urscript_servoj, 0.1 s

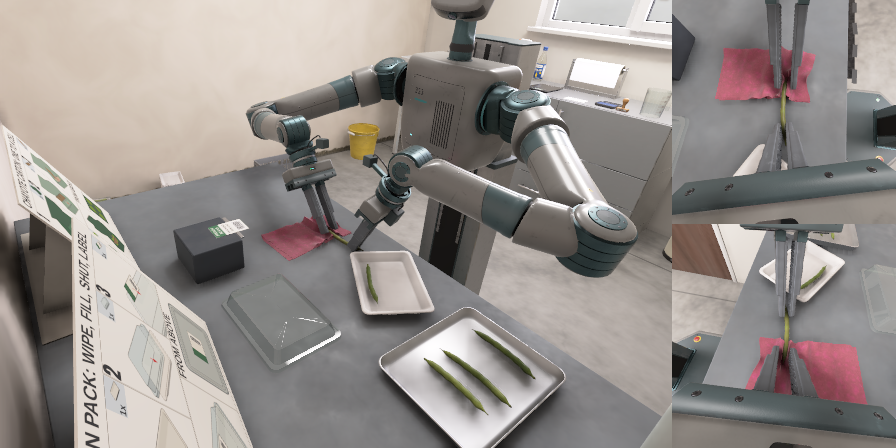R joints 69 30 -73 116 -97 66 -13, 511 49 19, -3 60 -80, 100 5 0, 19. L joints 71 53 -73 129 -98 72 0, 499 145 20, 12 -43 -90, -96 -28 0, 9. Torso joints 617. Base. Camera 1044 779 567, -52 -68 -51, -81 59 4
servoj([1.1976, 0.5298, -1.2765, 2.0224, -1.6932, 1.1587, -0.2219]) # right
rq_move(217) # right
servoj([1.2384, 0.9330, -1.2706, 2.2564, -1.7061, 1.2565, -0.0008]) # left
rq_move(238) # left
set_torso([0.617])
set_base([0.000, 0.000, 0.0000])

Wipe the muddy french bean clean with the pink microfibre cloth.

servoj([1.1949, 0.5317, -1.2775, 2.0235, -1.6947, 1.1580, -0.2230]) # right
rq_move(137) # right
servoj([1.2401, 0.9334, -1.2708, 2.2556, -1.7055, 1.2601, -0.0007]) # left
rq_move(239) # left
